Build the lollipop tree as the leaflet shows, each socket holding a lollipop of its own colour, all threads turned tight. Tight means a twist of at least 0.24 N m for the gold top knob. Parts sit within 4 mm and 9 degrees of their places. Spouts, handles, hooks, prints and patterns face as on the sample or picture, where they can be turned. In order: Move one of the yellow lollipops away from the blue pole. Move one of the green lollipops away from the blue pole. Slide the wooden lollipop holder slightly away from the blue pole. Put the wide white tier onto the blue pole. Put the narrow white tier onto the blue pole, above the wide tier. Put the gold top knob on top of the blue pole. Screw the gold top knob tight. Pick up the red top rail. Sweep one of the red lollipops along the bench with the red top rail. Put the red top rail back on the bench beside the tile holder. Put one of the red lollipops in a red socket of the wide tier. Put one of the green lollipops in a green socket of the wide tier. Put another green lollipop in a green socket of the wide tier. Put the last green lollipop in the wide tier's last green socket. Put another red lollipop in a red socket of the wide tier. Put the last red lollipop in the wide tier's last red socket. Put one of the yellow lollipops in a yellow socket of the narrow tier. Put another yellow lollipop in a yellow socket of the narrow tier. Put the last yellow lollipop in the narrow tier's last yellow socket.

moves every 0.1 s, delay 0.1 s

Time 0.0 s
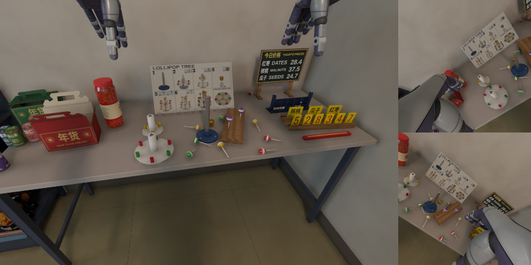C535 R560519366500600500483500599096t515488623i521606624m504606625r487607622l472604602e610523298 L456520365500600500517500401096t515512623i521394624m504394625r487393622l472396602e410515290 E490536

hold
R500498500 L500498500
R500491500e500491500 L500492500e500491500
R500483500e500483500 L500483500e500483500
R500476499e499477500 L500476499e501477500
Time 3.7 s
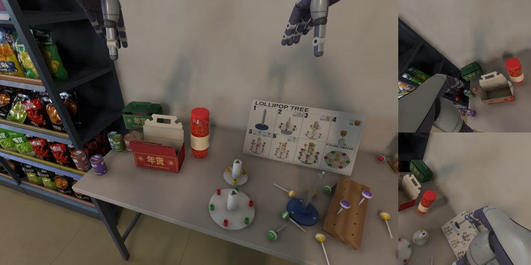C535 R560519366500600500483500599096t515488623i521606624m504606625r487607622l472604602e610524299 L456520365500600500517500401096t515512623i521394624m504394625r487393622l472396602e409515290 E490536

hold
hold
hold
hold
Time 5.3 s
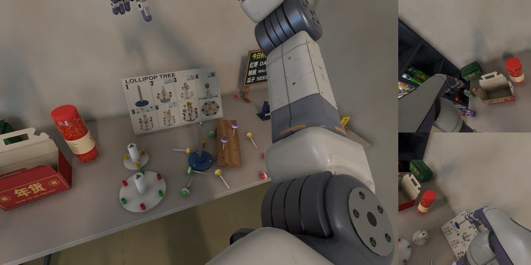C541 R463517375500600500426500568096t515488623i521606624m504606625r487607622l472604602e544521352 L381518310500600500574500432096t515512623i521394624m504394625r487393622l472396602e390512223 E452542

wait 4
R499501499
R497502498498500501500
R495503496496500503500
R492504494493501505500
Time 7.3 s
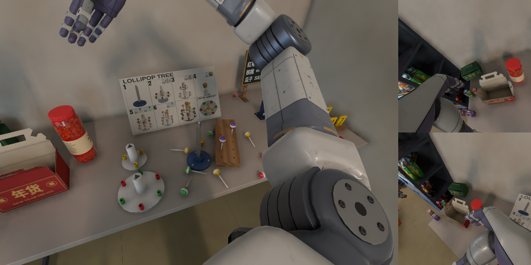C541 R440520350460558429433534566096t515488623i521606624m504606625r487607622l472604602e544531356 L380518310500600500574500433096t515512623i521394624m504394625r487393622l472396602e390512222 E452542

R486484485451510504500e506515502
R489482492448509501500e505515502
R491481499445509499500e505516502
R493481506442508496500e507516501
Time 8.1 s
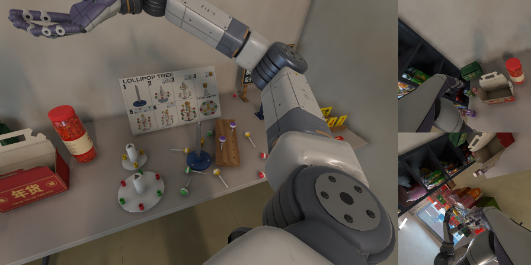C541 R430501350436441451444580477096t515488623i521606624m504606625r487607622l472604602e548545357 L380518310500600500574500433096t515512623i521394624m504394625r487393622l472396602e390512222 E452542

R497508542429501488500
R498518545427499488500
R499528546426497489500
R499538544425496490500
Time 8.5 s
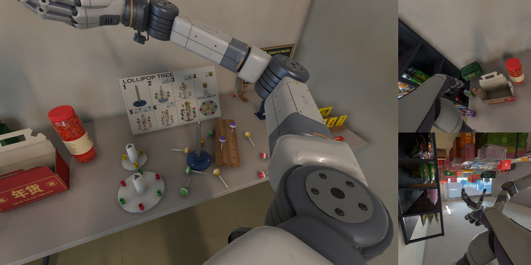C541 R429504370424438521453529417096t515488623i521606624m504606625r487607622l472604602e551551357 L380518310500600500574500433096t515512623i521394624m504394625r487393622l472396602e390512222 E452542

R500547540424496490500
R502554535423497491500
R504561529422497492500
R506564521423498494500
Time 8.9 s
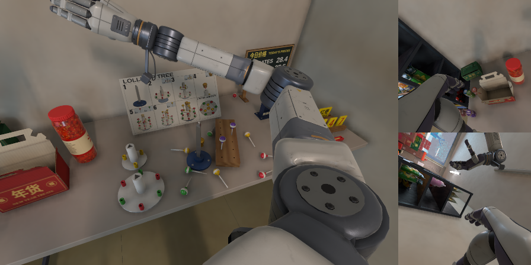C541 R429525388417498556455442432096t515488623i521606624m504606625r487607622l472604602e556557355 L380518310500600500574500433096t515512623i521394624m504394625r487393622l472396602e390512222 E452542

R508567515424501495500
R508572508425504493500e508513496
R509576502431508489500e507506497
R511575500443512484500
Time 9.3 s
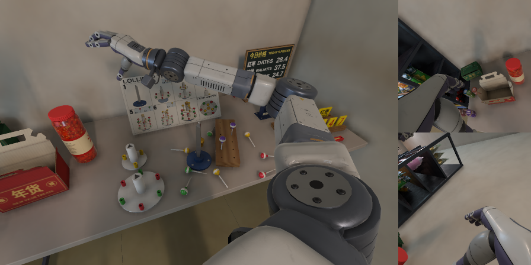C541 R432556393419554524449416520096t515488623i521606624m504606625r487607622l472604602e560563354 L380518310500600500574500433096t515512623i521394624m504394625r487393622l472396602e390512222 E452542

R513570498459514480500
R515561500474514477500
R518555502483515475500
R522548503488515474500
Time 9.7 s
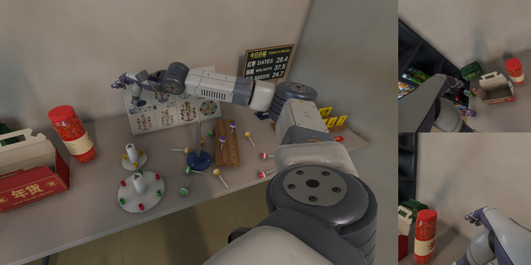C541 R438586392438578494443461573096t515488623i521606624m504606625r487607622l472604602e560565353 L380518310500600500574500433096t515512623i521394624m504394625r487393622l472396602e390512222 E452542

R525541503491516476500e491498503
R527535504493516477500
R530531504495517478500
R531527503496517480500
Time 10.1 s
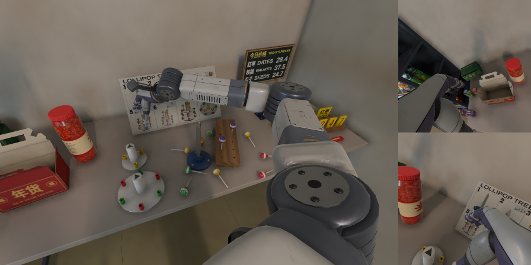C541 R449605393466594491454492588096t515488623i521606624m504606625r487607622l472604602e557565354 L380518310500600500574500433096t515512623i521394624m504394625r487393622l472396602e390512222 E452542

R531522502497517481500
R530517502498517482500
R528512501499516484500
R527509501500515485500
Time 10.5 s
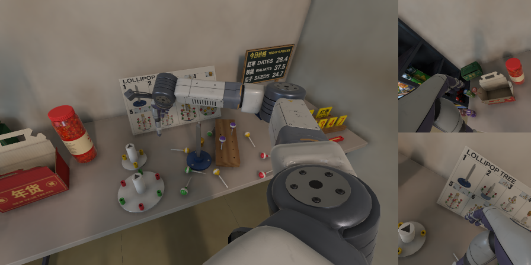C541 R463615394491599492478506597096t515488623i521606624m504606625r487607622l472604602e555565355 L380518310500600500574500433096t515512623i521394624m504394625r487393622l472396602e390512222 E452542

R526506500501514486500
R524503500502513488500
R522502499502512489500
R520501499502511490500
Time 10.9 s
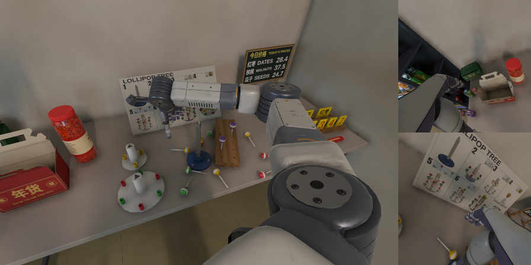C541 R474617394508599493500507600096t515488623i521606624m504606625r487607622l472604602e553566355 L380518310500600500574500433096t515512623i521394624m504394625r487393622l472396602e390512222 E452542

R517500499502510491500
R515499499502509492500
R512498499502507494500
R509498499502505495500
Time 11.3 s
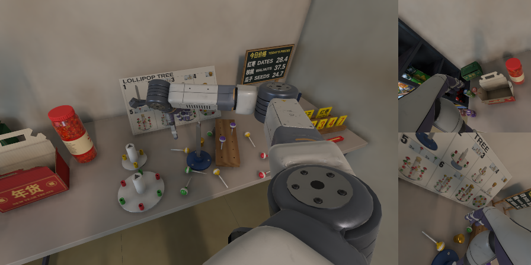C541 R483617394520598494515503599096t515488623i521606624m504606625r487607622l472604602e551566356 L380518310500600500574500433096t515512623i521394624m504394625r487393622l472396602e390512222 E452542

R507498499502504496500
R505499499501503498500
R502500500500502499500
hold
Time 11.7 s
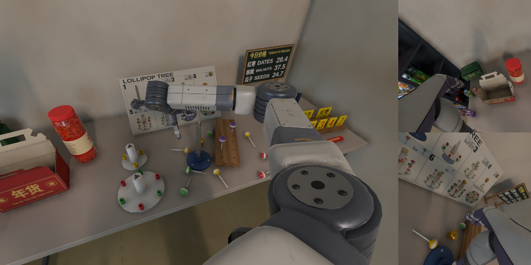C541 R486617393525597495522500598096t515488623i521606624m504606625r487607622l472604602e551566356 L380518310500600500574500433096t515512623i521394624m504394625r487393622l472396602e390512222 E452542

hold
hold
hold
Ri499500500m500487500r500495501
Ri496500500m500461491r500472499l501485506
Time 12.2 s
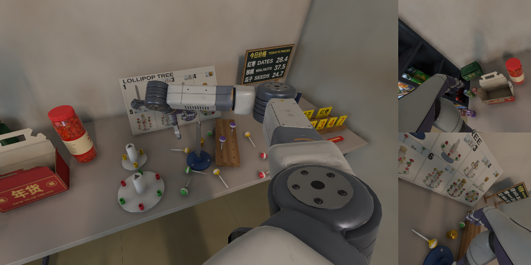C541 R486617393525597494523500597096t515488623i521606624m504606625r487607622l472604602e550566356 L380518310500600500574500433096t515512623i521394624m504394625r487393622l472396602e390512222 E452542

Ri495500500m501444468r501441477l505454502
Ri496500500m502456454r502443452l507438477
Rm502480462r504470449l505456453
Rl502485461
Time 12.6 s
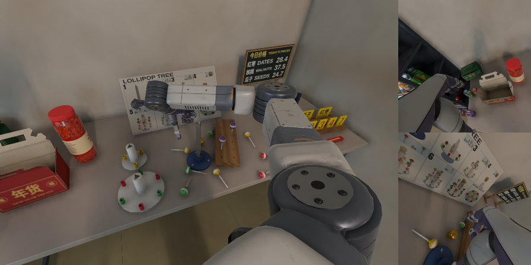C541 R486617393525597494523500597072t515488623i516605624m505545586r490541585l477544591e550566356 L380518310500600500574500433096t515512623i521394624m504394625r487393622l472396602e390512222 E452542

Rl501500480
Rm500500498
R500503500t500509501i500486501r500500499l501500497
R500510500t500512501i500483501
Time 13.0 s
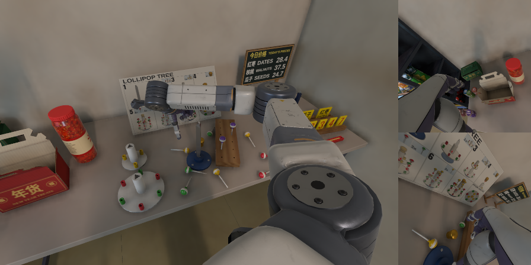C541 R486617393525597494523500597071t515488623i516604624m506544575r490540567l479539561e550566356 L380518310500600500574500433096t515512623i521394624m504394625r487393622l472396602e390512222 E452542

R500518500t500514501i500486501
R499526501t500512500i500487500
R499532501t500513500i500487500
R500534501t500512500i500489500
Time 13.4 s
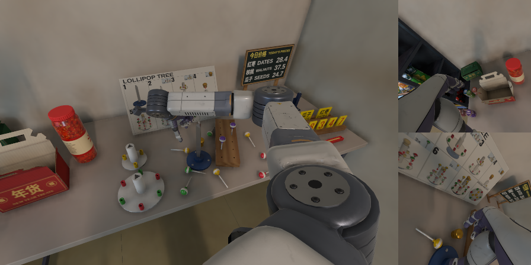C541 R486625394525597494523500597042t515506624i516582625m506544574r490540566l479539560e550568355 L380518310500600500574500433096t515512623i521394624m504394625r487393622l472396602e390512222 E452542

R501533500t500511500i500495500
R502528499t500501500
R503519499t501513498i501485497m500500498r500500498l500500499e500503499
R502509500t500503500i500498500m500499500r500499500l499500500
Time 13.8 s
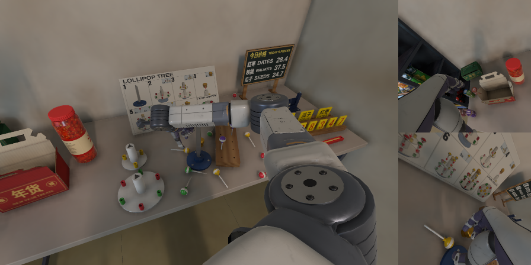C541 R486638394525597494523500597028t515516624i516574625m506544574r490540566l479539560e548573354 L380518310500600500574500433096t515512623i521394624m504394625r487393622l472396602e390512222 E452542

R500502500t499500500i499501500m500500501r500500501l500500501
Rt499498501i499506501m500500501l500500501
Rl501500500
R501503500t500501500
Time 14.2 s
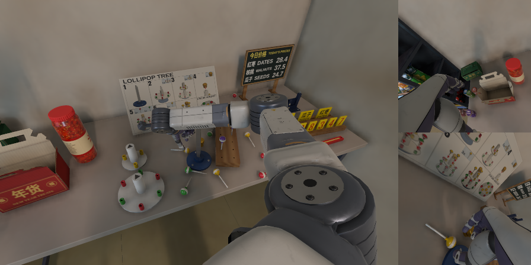C541 R486639394525597494523500597023t515519624i515572625m506544574r490540566l478539560e548573354 L380518310500600500574500433096t515512623i521394624m504394625r487393622l472396602e390512222 E452542

R502511500
R502519500
R502521500
R502518500
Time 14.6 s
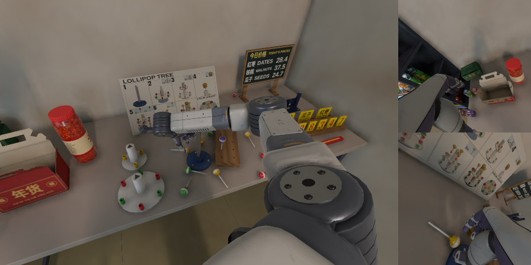C541 R487645394525597494523500597023t515520624i515573625m506544574r490540566l479539560e548575354 L380518310500600500574500433096t515512623i521394624m504394625r487393622l472396602e390512222 E452542

R502513499
R501509499
hold
hold
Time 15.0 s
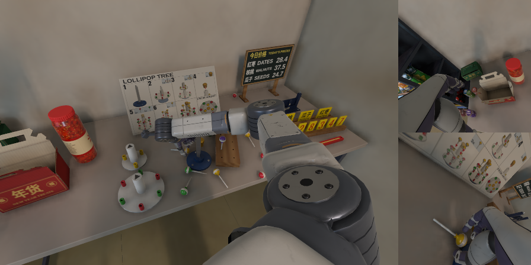C541 R488650393525597494523500597023t515520624i515573625m506544574r490540566l479539560e548577353 L380518310500600500574500433096t515512623i521394624m504394625r487393622l472396602e390512222 E452542

hold
Rt500505500i500496500
hold
Rt500505500i500496500
Rt500504500i500496500
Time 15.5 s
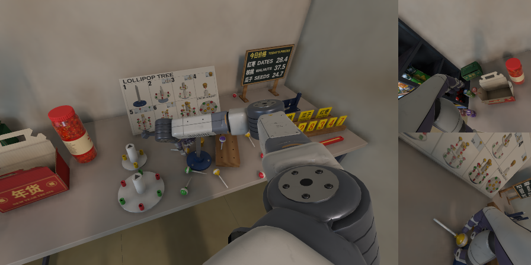C541 R488650393525597494523500597017t515524624i515570625m506543574r490540566l479539560e548577353 L380518310500600500574500433096t515512623i521394624m504394625r487393622l472396602e390512222 E452542

Rt500504500i500496500
Rt500504500i500496500
Rt500501500i500498500
Rt500506498i500494498m500500498r500500498l500500498
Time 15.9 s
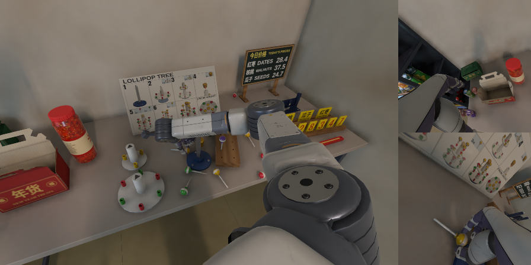C541 R488650393525597494523500597013t515527625i515567626m506543574r490540566l479539560e548577353 L380518310500600500574500433096t515512623i521394624m504394625r487393622l472396602e390512222 E452542

Rt501508498i501492498m500500497r500500497l500500497
Rm500500497r500500497l501500497
R500496500500499500500t500509498i501492498m500500497r500500497l501501497
R500486500500498500500m500500497r500500497
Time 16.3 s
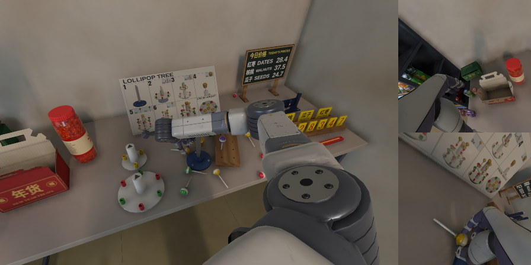C541 R488650393525597494522500597012t515528624i515566625m506544571r490540563l479539557e548577353 L380518310500600500574500433096t515512623i521394624m504394625r487393622l472396602e390512222 E452542

R497478498500494500500m500500497r500500497l500500498
R489477492500488500500t501509498m500500497r500500497l500500498
R481481486500483500500
R476487482500481500500m500500497r500501497l500501498e499493502
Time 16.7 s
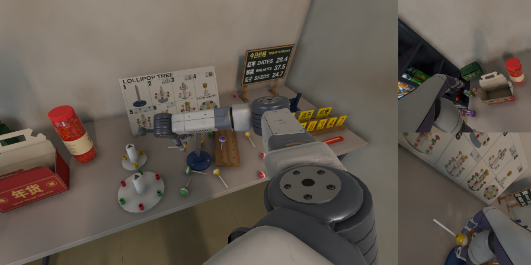C541 R485641391526597497510500599012t515528624i515566625m507544567r491540559l479540554e550575354 L380518310500600500574500433096t515512623i521394624m504394625r487393622l472396602e390512222 E452542

R475493481500481501500
R474497479500480501500m500500497l500501498
R474501479500481500500m500501498r499501499
R475506480500481500500
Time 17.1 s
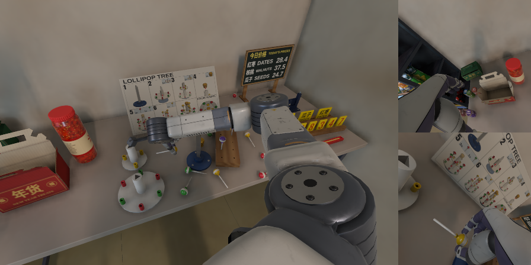C541 R474639384525597505482500598012t515528624i515566625m507544564r491541557l479541552e549573354 L380518310500600500574500433096t515512623i521394624m504394625r487393622l472396602e390512222 E452542

R480511484500483500500
R489517491499489500500r500501499l500501500
R497519497500495500500
R500516500
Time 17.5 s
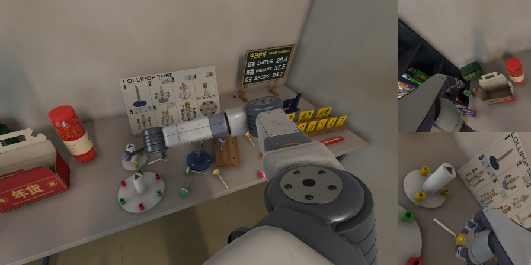C541 R467644378524597509463500593012t515528624i515566625m507545563r490542556l478542551e546576354 L380518310500600500574500433096t515512623i521394624m504394625r487393622l472396602e390512222 E452542

R500511500
R500510500
R500508500
R500505500
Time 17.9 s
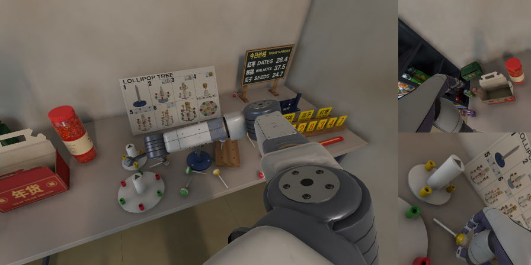C541 R467649378524597510463500593012t515528624i515566625m507545563r490542556l478542551e546578353 L380518310500600500574500433096t515512623i521394624m504394625r487393622l472396602e390512222 E452542

R500503500
hold
hold
R500500500t501508498i501493498
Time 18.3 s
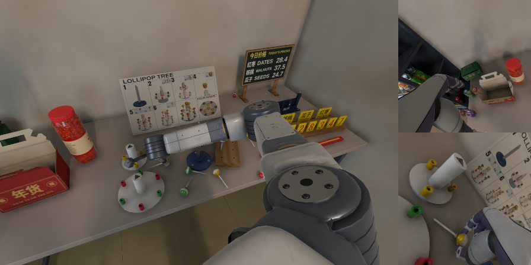C541 R467650378524597510463500593012t515528624i515566625m507545563r490542556l478542551e545579353 L380518310500600500574500433096t515512623i521394624m504394625r487393622l472396602e390512222 E452542

R500499500t500503499i500497499
R500498500t500499500i500501500
R499497500t500497500i500503500e499495502
R498491500t500495500i500505500
R498484498500500499500t500494500i500506500m500499504r500500503l501498502
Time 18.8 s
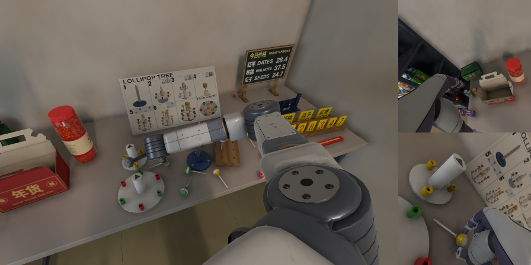C541 R467649378524597510463500593015t515526624i515568625m507545563r490542556l478542551e545578353 L380518310500600500574500433096t515512623i521394624m504394625r487393622l472396602e390512222 E452542

R504478492501500496500i500504500m500498507r500499504l500499503
R513474487503500493500m500499507r500497504l501498505
R524476481504501491500m500500506r500499505l500499504
R533481478504501490500m500501504r500499504
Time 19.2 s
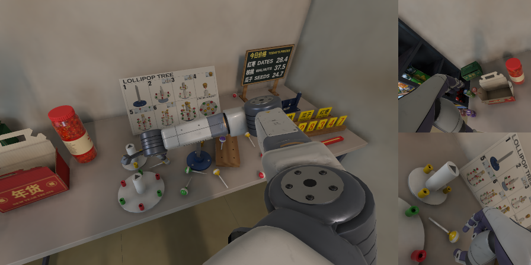C541 R469641375528595512462500593022t515521624i515573625m507543570r490541560l478540554e546575354 L380518310500600500574500433096t515512623i521394624m504394625r487393622l472396602e390512222 E452542

R537488478503501490500r500501503l500500502
R535496481503501491500r500500502
R525508488502501494500m499500501r500500502l500500502e508500498
R513517496501500496500e502502499
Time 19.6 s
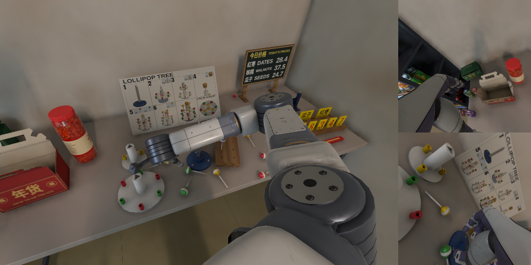C541 R483635367541590516464500593023t515520624i515573625m507544573r490541564l478540558e552572354 L380518310500600500574500433096t515512623i521394624m504394625r487393622l472396602e390512222 E452542

R504514500m500500501
Rl501499501
R500501500
hold
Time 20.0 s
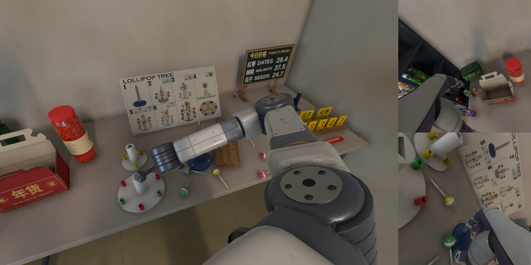C541 R487640366544588517463500593023t515520624i515573625m506544574r490540566l478539559e553573353 L380518310500600500574500433096t515512623i521394624m504394625r487393622l472396602e390512222 E452542

R500501500
R502509501
R504517502
R505520502
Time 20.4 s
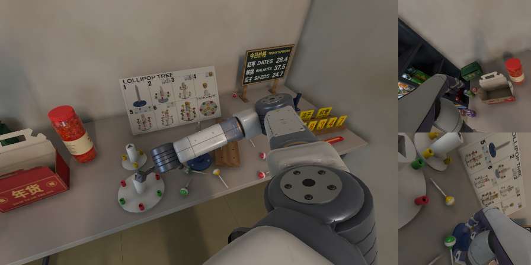C541 R487641366544588517464500593023t515520624i515573625m506544574r490540566l479539560e553574353 L380518310500600500574500433096t515512623i521394624m504394625r487393622l472396602e390512222 E452542

R504518502
R503514502
R502511501
hold
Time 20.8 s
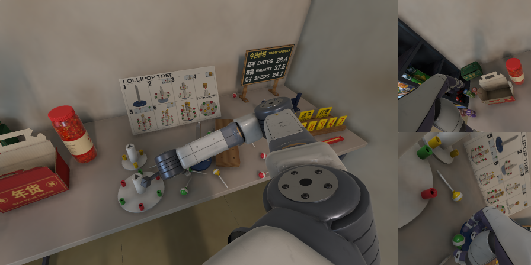C541 R489648367544588517464500593023t515520624i515573625m506544574r490540566l479539560e554576352 L380518310500600500574500433096t515512623i521394624m504394625r487393622l472396602e390512222 E452542

hold
R500500500
hold
Rt500505500i500496500
hold
Rt500505500i500496500
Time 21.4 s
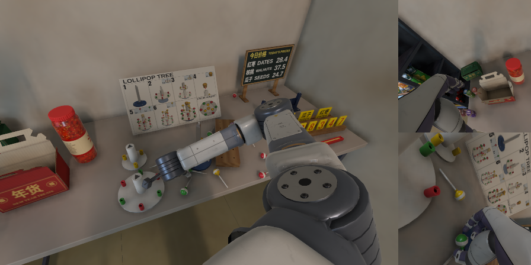C541 R489650367544588517464500593021t515521624i515572625m506544574r490540566l479539560e554577352 L380518310500600500574500433096t515512623i521394624m504394625r487393622l472396602e390512222 E452542

Rt500504500i500496500
Rt500504500i500496500
Rt500504500i500496500
Rt500504500i500496500
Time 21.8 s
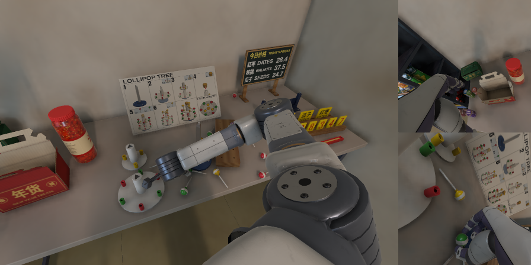C541 R489650367544588517464500593013t515527624i515567625m506544574r490540566l479539560e554577352 L380518310500600500574500433096t515512623i521394624m504394625r487393622l472396602e390512222 E452542

Rt500502499i500497499
Rt501507498i501493498m500500497r500500498l500501498
Rt501508498i501493498r500500497l501500497
R500498500t501509498i501493498m500500497r500500497l501500497
